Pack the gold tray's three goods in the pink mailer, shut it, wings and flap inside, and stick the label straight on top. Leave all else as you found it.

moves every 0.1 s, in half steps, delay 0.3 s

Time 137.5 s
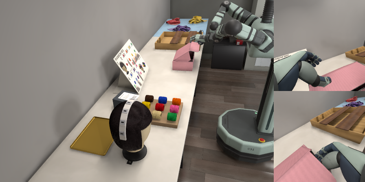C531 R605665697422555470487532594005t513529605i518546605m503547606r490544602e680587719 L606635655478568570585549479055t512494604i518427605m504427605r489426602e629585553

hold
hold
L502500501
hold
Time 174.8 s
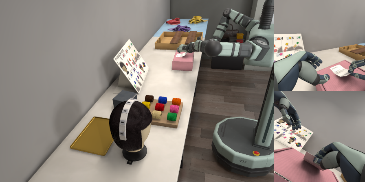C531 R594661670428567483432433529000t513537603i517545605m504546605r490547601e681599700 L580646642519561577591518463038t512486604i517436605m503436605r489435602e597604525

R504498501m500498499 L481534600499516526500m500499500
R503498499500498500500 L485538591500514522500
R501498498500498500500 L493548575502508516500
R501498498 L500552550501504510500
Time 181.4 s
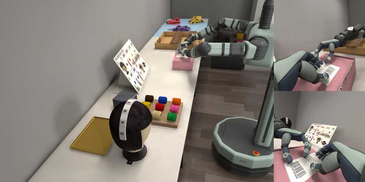C531 R584668679487567427407467486025t513521604i518558605m503558605r490559602e671619697 L592666666529566569572533439027t512481605i518442605m503442605r490441602e594616553

R503516495506502523500t497496501r499499500 L503514499506500523500t498502500
R501512496501500503500 L499510502499500504500t496504500r500502499
R499506497496500481500t493492502m500499500 L496504502492500483500t494505500r500501500
R509490501496500481500t492490502 L486488500492500483500t493507501
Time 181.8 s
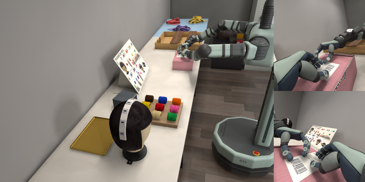C531 R585669679477567429412454485020t517526603i518558605m503559605r490560602e672621697 L593667666519566572567545441022t517476604i518442605m503442605r489441602e594619552

R527478503r499499501 L474476495
R543482497501500496500t494491501r500499500 L461478501499500497500t496504501
R549496487499500494500t498497500 L458492508501500496500t501500500
R531514482497500491500t502502500 L472512513499500490500t502498500
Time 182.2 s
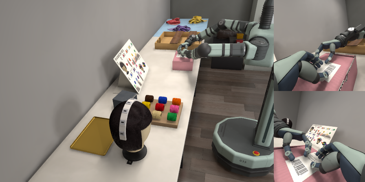C531 R586668679484567427409462486024t513522605i518558605m503558605r489559602e672619697 L591666666525568569570537439026t512480604i518442605m503442605r490442602e594617552

R510526485496500488500t503504499 L489526512496500488500
R502524489500500500500t503503499 L498522506500500500500
R503520492506500516500m500501500 L503516499505500518500r499498500
R504518493508500524500t499499500r499500501 L506516499507500526500
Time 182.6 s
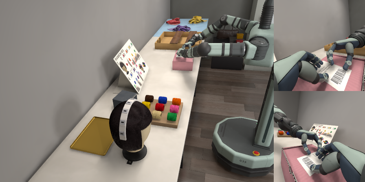C531 R593668677487566426407467486026t512520605i518558605m503558605r490559602e676610700 L584666668529566569572533439027t512481605i518442605m503442605r490442602e594616553

R503516495504500522500 L506514499505500525500
R501512496500500500500 L502510501498500503500
R497502498496500481500t494493502i500501500 L497502498493500481500t495505501i500499500
R501470513494500479500t493492502 L494468484495498482500t494507501e498476477
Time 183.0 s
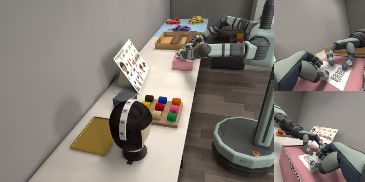C531 R594669677478567429412456485021t517525603i518558605m503559605r490559602e676612700 L584667669520566572567544440022t516476604i518442605m503442605r489441602e594618555

R510436531496504488500t494490501i500502500m500502500r499502500 L496434463498494489500t495508500i500498500m500498500r500499500e497460450
R525422553495514489500t498494500i500503500m500503500r500503500 L503422437502486487500t498506500i500497500m500497500r500497500
R537436568491520484500t501500500i500501500m500501500r500501500 L510436413502480482500t501501500i500499500m500498500r500499500
R540450577486524481500t502499500i500504500m500503500r500504500 L511452401503476478500t502502500i500496500m500496500r500496500
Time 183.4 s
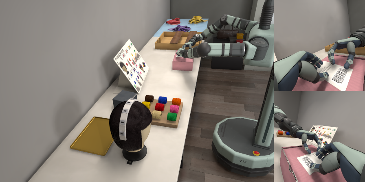C531 R594666679484566427408463487027t512519605i518559605m503559605r489559602e677610700 L583663667525567570571537440027t512480605i518441605m503442605r489440602e594616553

R536456582486526481500t502500500i500502500m500502500r500502500 L507458403501474477500t502500500i500498500m500498500r500498500
R535460584486526481500t501496500i500505500m500505500r500505500 L507460403501474477500t501504500i500495500m500495500r500495500
R536458582486526481500t500499500i500501500m500501500r500501500 L507458403501474477500t500501500i500499500m500499500r500499500
R539458579487526479500t500497500i500504500m500503500r500504500 L508458402502474475500t500504500i500496500m500496500r500496500
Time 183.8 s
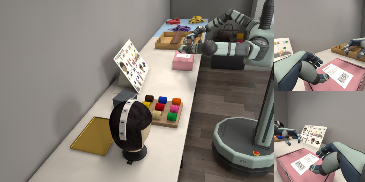C531 R601652694480563425404474504033t512516605i518562605m503562605r489562602e687601704 L585650648523563575584526452034t512484605i518438605m503438605r489437602e595607535

R535460574488526482500t500494500i500506500m500506500r500506500 L508460409503474478500t500506500i500494500m500494500r500494500
R523474544492516490500 L506476444502484487500
L502492479
R499500502
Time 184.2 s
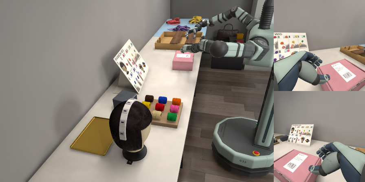C531 R609644712474558423404490525039t512513605i518566605m503565605r489566602e698597706 L586641628518558579595511470040t512487605i518434605m503434605r489434602e601602515

L497500501498500499500
hold
L504498498
hold
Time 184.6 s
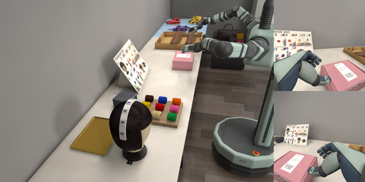C531 R610642716472557423405493530049t512508605i518570605m503570605r489571602e701596707 L586640623517557580596507475050t512492605i518430605m503430605r489429602e604601509

hold
L499500497
R502498497
hold
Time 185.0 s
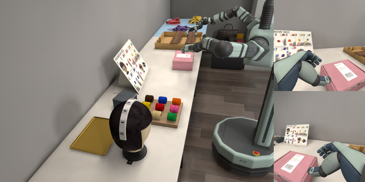C531 R610642716472557423405493529049t512508605i518570605m503570605r489571602e701596707 L586639623517558580596507475050t512492605i518430605m503429605r489429602e604600509

hold
R502498497
hold
hold
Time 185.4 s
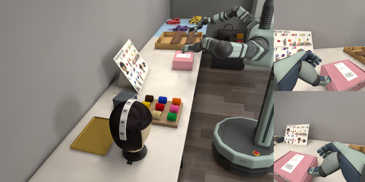C531 R610642716472557423405493529049t512508605i518570605m503570605r489571602e701596707 L586640623517558580596507475050t512492605i518430605m503429605r489429602e604600509

hold
hold
hold
hold
